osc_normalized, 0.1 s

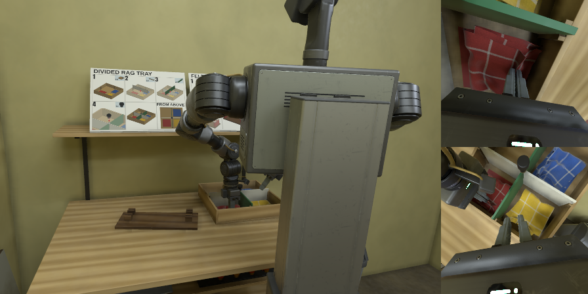R 535 4 145, 24 42 -88, 87 -50 0, 16. L 498 148 29, -7 -7 -100, -96 -25 8, 2. Base. Camera -735 283 614, 97 -6 -22, -5 -100 4

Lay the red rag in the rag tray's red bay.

[0.000, 0.000, 0.000, 0.000, 0.000, 0.000, 0.71, -0.013, -0.007, 0.003, -0.019, 0.065, 0.000, 1.00, 0.000, 0.000, 0.000]
